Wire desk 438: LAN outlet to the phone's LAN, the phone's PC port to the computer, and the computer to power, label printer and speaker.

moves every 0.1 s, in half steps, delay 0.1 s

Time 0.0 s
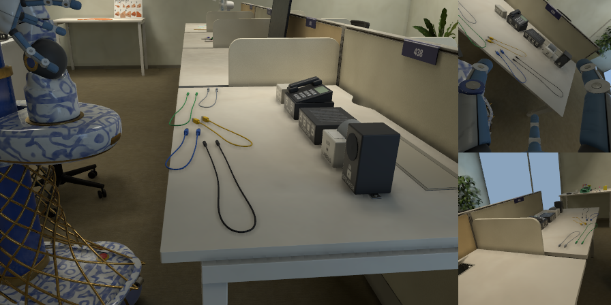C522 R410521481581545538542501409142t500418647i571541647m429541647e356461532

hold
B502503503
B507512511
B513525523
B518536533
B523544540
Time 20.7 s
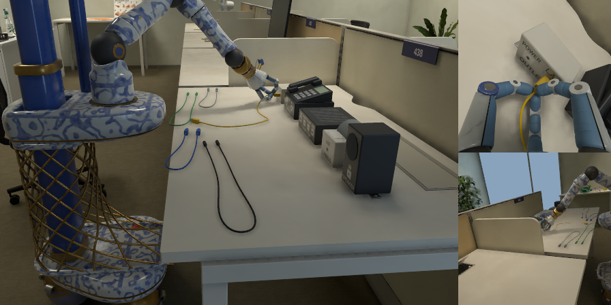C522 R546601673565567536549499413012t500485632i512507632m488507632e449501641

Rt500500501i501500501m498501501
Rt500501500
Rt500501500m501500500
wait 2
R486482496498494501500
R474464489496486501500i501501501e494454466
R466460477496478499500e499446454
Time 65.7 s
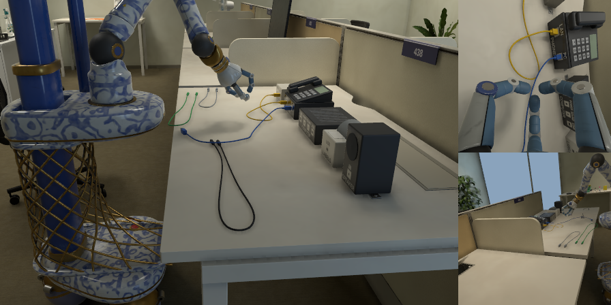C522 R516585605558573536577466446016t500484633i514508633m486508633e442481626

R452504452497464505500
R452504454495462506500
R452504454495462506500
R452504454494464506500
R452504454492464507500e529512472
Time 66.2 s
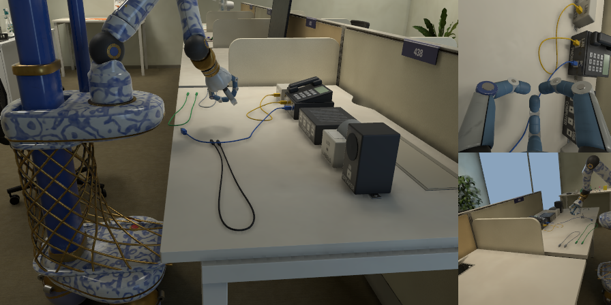C522 R502587593540577550591467476016t500484633i514508633m486508633e451481614

R452504454492464507500e528514477
R453504456490464507500e525512478
R453504456488464508500e519510482
R456504457485464507500e513508488
R456504457483466505500e508506493
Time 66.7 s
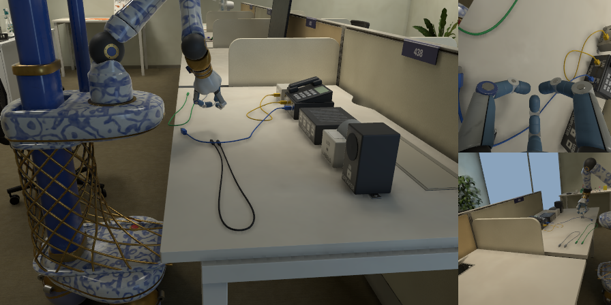C522 R488588580518583552595472511016t500484633i514508633m486508633e458484608

R456504457483468505500e505504496
R454506460480468504500e500502500
R454506460480468504500e499500504
R455508462480466502500e498500507
R458516467482466501500e500504508
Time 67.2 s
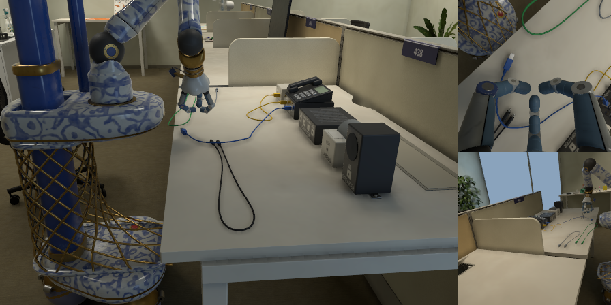C522 R475589569502591541588479543016t500484633i514508633m486508633e459484607

R463526476482468501500e503508510
R473538487485474500500e509512510
R485542500491482499500e513516509
R495526504496492499500
hold
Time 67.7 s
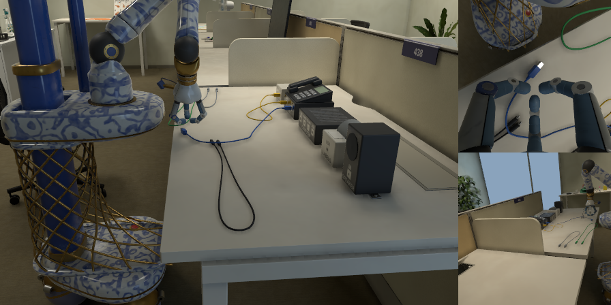C522 R468597565494595530575485564016t500484633i514508633m486508633e461487608

hold
hold
R499508504491508499500t500501499i498499499m502499499
R497516509484516496500t500504497i494497496m505497496
R496518514482518495500t500502499i498499499m502499499
R497518511482518495500t500504498i495497497m505497497
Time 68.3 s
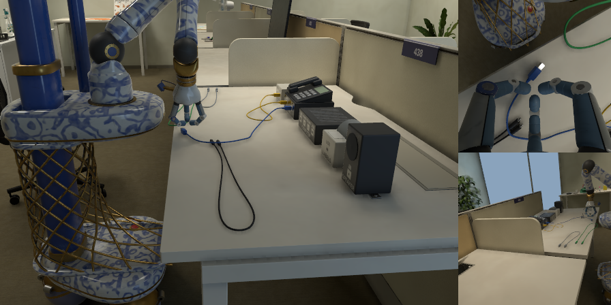C522 R467600566497597524578488561012t500485632i512507632m488507632e459487612

R497518511482518495500t500499502i502501502m498501502
R497516511482518495500e479512548
R498514507487516498500
R497512503494510500500
R496508499498504501500
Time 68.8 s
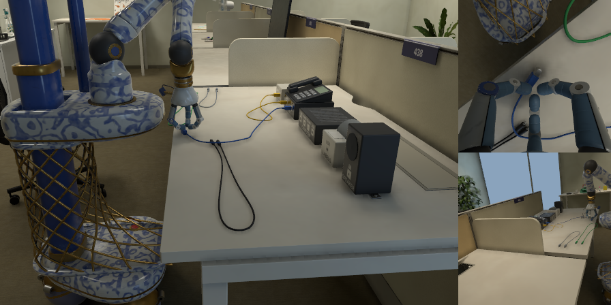C522 R467605568503600508587493549011t500486633i512507632m488507632e454489623

R495504497
R494502495500500500500
hold
R497500497t500498502
Rt500497502
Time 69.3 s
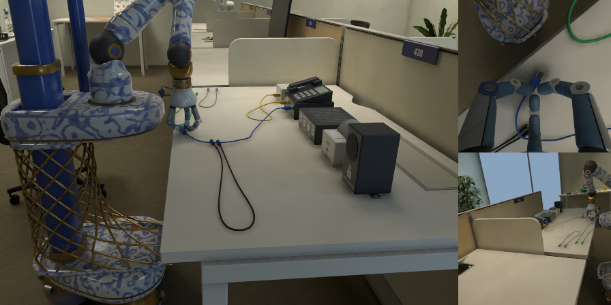C522 R466606567503600507588494547011t500487631i512507633m488507632e455490623

hold
hold
Rt500497503
hold
R500492500t500495503i502501500m498501500
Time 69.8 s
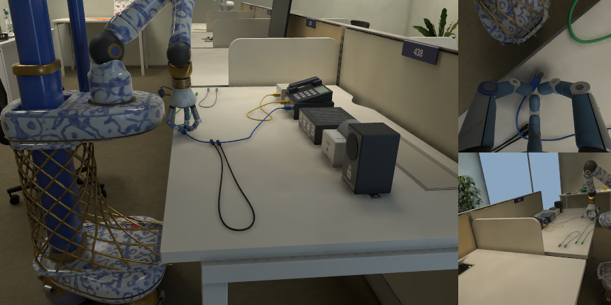C522 R466606567503600507588494547012t500487632i512507633m488507632e455490623

R502474499502496499500t500494503
R503462497506492498500t500498500
R504458493510488499500t500501499
R504462486515484500500t500502498e501480468
R505468484517480501500t500502499
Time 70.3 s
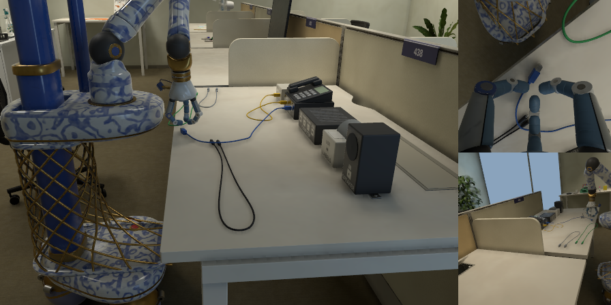C522 R466599567504599511585491551017t500482634i514508633m486508632e451484620

R507472483518478505500
R507476483517478507500
R505486488514480506500
R503500495512484505500
R500508500507490504500
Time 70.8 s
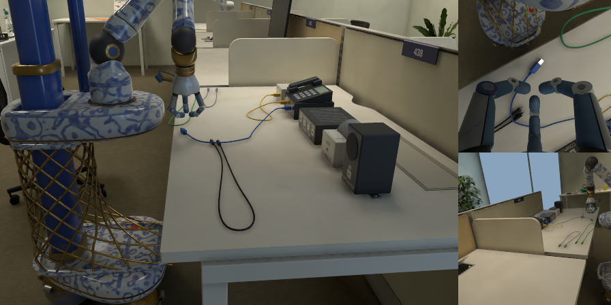C522 R467592563496597526574486565016t500484633i514508633m486508632e455482609

R500506500503496503500
hold
hold
R497506503495486497500t500501499i498499499m501499499
R494514506493472496500t500504497i494497496m505497496
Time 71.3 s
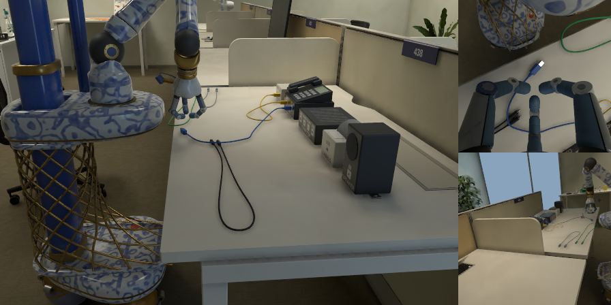C522 R467593563492595529572485568016t500484633i514508633m486508632e458484607

R492518507491468497500t500501499i498499499m502499499e493502519
R493518504490468495500t500504498i495497497m505497497e494502521
R493516504490468495500t500507496i492495494m509495495e491500517
R491516505491468497500t500500501i500500501m500500501e488498514
R492518507491468497500t500496503i505503504m496503504e488496514
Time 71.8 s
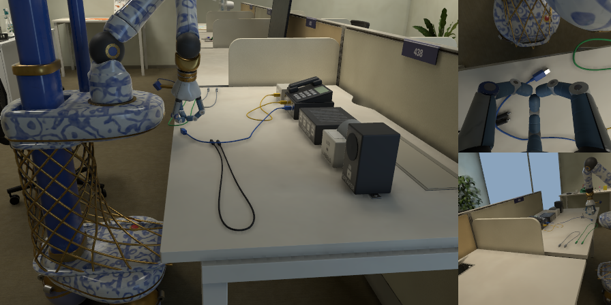C522 R465597564490598518548489587003t500489629i508505629m492504629e455483612

R491518505490468495500i505503504e488496514
R491516505492468494500e487496512
R491516505493468496500
R491518505491468497500
R492518507491468497500e484484496
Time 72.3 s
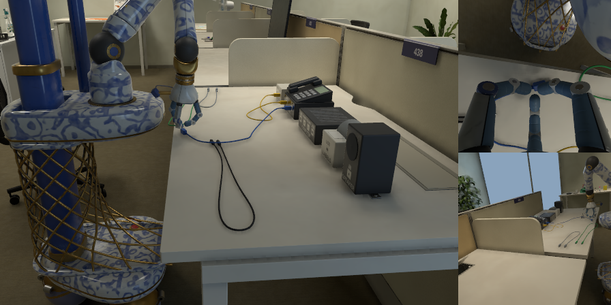C522 R463602565490599507519495598012t500485632i512507632m488507632e452482615

R493514504493478496500e487482485
R498510501497488497500e494486481
R502506501499494498500e497492484
R507504504e497494489
R512502507m499500501e498496492
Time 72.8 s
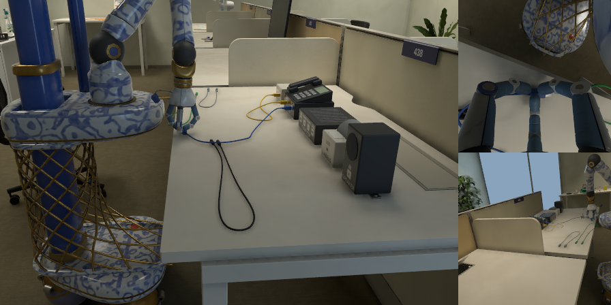C522 R462606566492600501501499600012t500485632i512507632m489507632e450479612

R515500508500502500500e499498498
R516500510501506502500m497501502
R517502507503512503500t500498500i503502500m495503502
R516504504508522506500m495503502
R514506498512530511500t500498500
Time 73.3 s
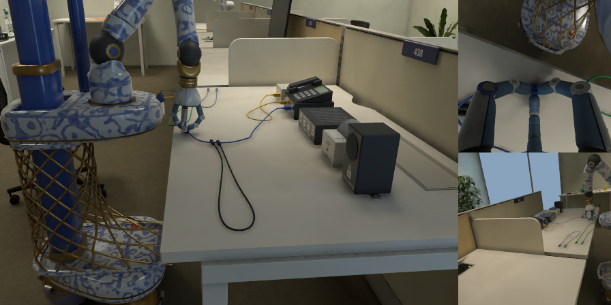C522 R466606568492600501504499600012t500485632i512507632m488507632e450480612

R510506497516532512500m499500500
R503504497518532511500m501500499
R499504496519530513500
R499504496519530515500e541532469
R499504496521528514500
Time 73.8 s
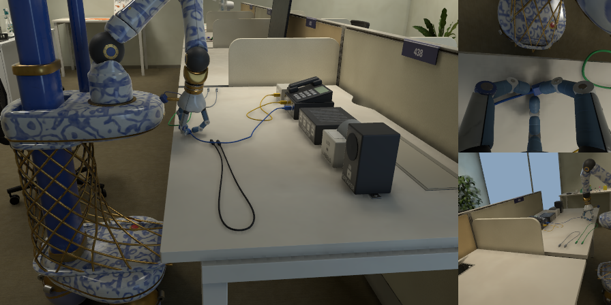C522 R468607568483597520535487593019t500483632i515509632m485509633e461486606

R497504497523526514500
R497504497527524515500i499500500
R498504499527522513500t500503500i498499500m502498500
R498504499517514507500t500505500i496498500m500499500
Ri500500501
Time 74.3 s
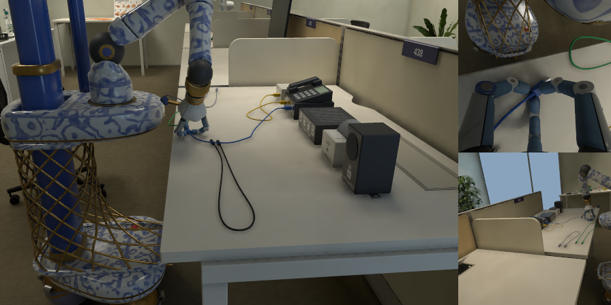C522 R467608568477588543557476579019t500483632i515509632m485509632e471495593

R500504500t500504500i501500500m499500500
Rt500504500
R502506499t500504500
Rt500502498i495497497m504497498
Ri494497497
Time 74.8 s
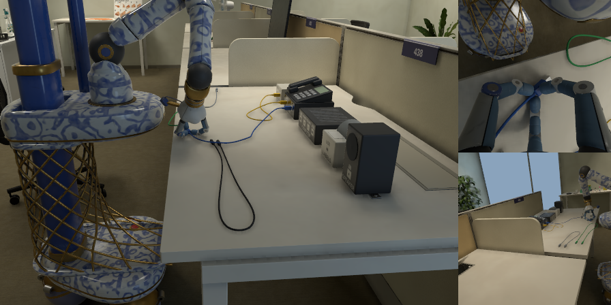C522 R467608568478585548561473575014t500490633i515509632m486509632e472496591

R500504500
Ri496498499
hold
Ri499500501
R500502500m502497498
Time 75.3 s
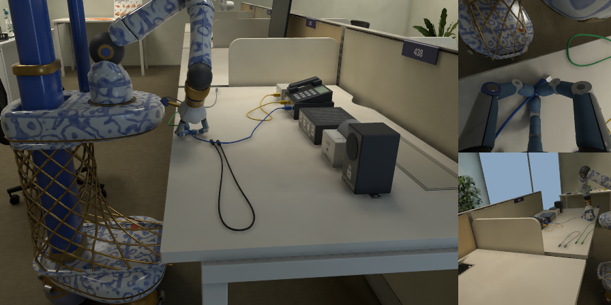C522 R467608568478585548561473575010t500490631i512507630m488509631e472496591

R500494500e501500510
R500486500i499500501
R501478502t500502499i497498499m502498499
R502472501502498501500i497498498m503498499
R508466500505498503500t500503499i496498498m503498499
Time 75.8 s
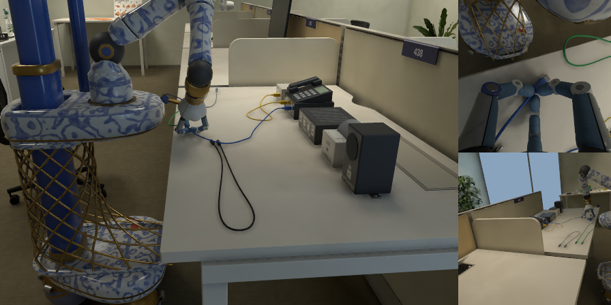C522 R467605568478585548560473575007t500491631i511507630m489506630e471494593

R513460500505500503500t500504498i497498498m504498498
R513458502507500504500i498499499
R514460504507500504500i499499500e490490501
R509476501t500504498i498498499m505496497e495496504
R504492501t500505497i496498498m506495496
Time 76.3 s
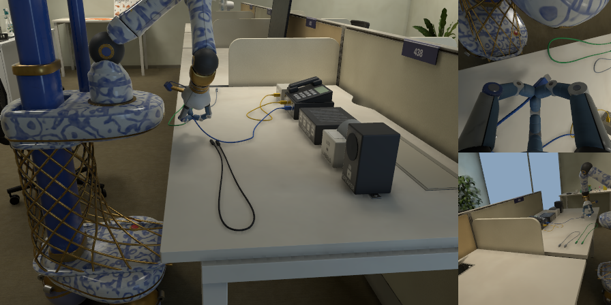C522 R470595568475582552561471574003t500492631i507505628m490507630e467490593

R502498499t500506497i496497498m507495496
R500500500i496497498
Rm507494495
R502500501502502499500t500506496i495497497
R514498504502512501500t500507496m508494495
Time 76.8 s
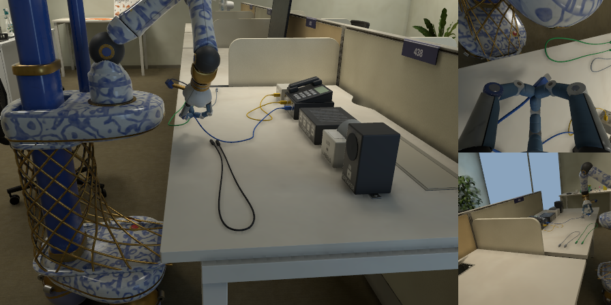C522 R471594568475581553561471574002t500492632i506504629m491507631e467489593

R527494506503522503500
R538492507503530503500
R542492508503536503500
R545494509505538503500e506506498
R545494509505538503500t500507495i494496496m508493493
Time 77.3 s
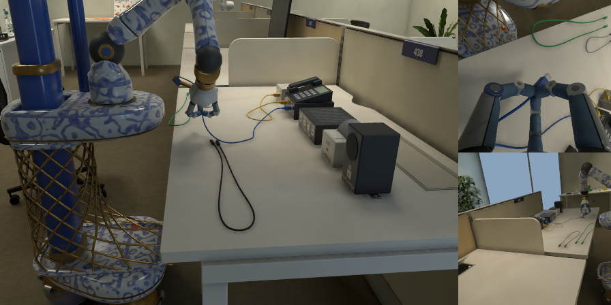C522 R479592570485579559576471558001t500493632i506505630m491507632e467490591

R545494509505536503500t500508494i493495495m510493492
R545494509505536503500t500509493i492494494m511492491
R545494509505538503500t500509494i493495495m510493492
R545496509504538501500t500508495i495496496m508493493e498498507
R543496510504538501500t500509494i493495495m510493492e499500511
